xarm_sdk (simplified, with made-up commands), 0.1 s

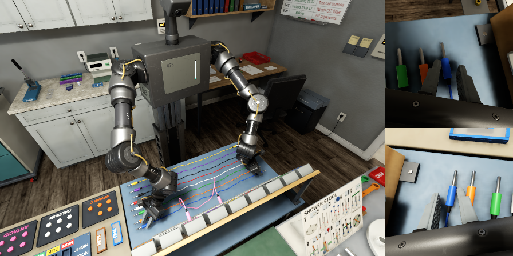R 435 -421 28, 14 -58 -80, -97 -23 0, 27. L 539 272 28, 30 52 -80, 86 -51 0, 27. Base. Camera 880 -433 944, -64 42 -64, 55 83 -1
right.set_servo_cartesian([435.2, -421.1, 28.3, 180.0, -36.9, -76.7])
right.set_gripper_position(211)
left.set_servo_cartesian([538.8, 271.8, 28.2, -179.8, -36.7, 59.6])
left.set_gripper_position(206)
base.move(0.0, 0.0, 0.0)

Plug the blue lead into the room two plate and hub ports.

right.set_servo_cartesian([434.3, -420.1, 16.7, 180.1, -40.1, -76.3])
left.set_servo_cartesian([538.7, 271.4, 15.7, -180.2, -39.7, 59.8])
base.move(-0.1, 0.0, 0.0)
